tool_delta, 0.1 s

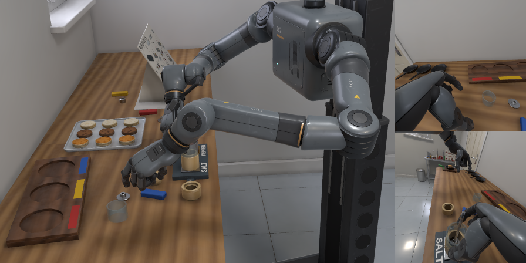R -69 665 1403, 38 91 -17, -53 6 -85, 35, tips 17 10 124, 26 78 125, 6 44 63, -13 42 57. L -160 600 1077, -17 90 41, 88 -5 48, 44, tips 17 -5 123, 27 -88 125, 6 -44 75, -13 -40 67. Base. Camera 1610, -2 41 91, 100 6 0

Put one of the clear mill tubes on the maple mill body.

R499500497500500500506t500495500i501507500m500500502r500500501 L517478539493498515501t500500500i500500500m500500500r500500500 B500500500
